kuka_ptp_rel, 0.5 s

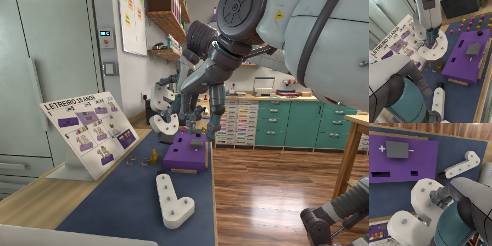R joints 140 18 -99 90 80 -72 -68, 851 60 265, 84 -28 -46, -25 55 -80, 104, tips 21 -3 153, 34 122 155, 10 120 154. L joints 105 68 -57 112 90 -72 2, 695 302 222, 1 0 -100, -77 64 -1, 21, tips 21 -30 154, 22 -87 155, 9 -55 93. Torso joints 387. Base. Camera 683 716 354, 12 -96 -27, -99 -13 0

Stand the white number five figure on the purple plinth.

R: PTP_REL {A1 5.87, A2 11.62, A3 -11.08, A4 23.40, A5 -20.89, A6 2.42, A7 -13.05}
R: GRIP(89.0)
L: PTP_REL {A1 -0.05, A2 0.01, A3 -0.03, A4 0.02, A5 -0.03, A6 0.04, A7 0.01}
L: GRIP(20.7)
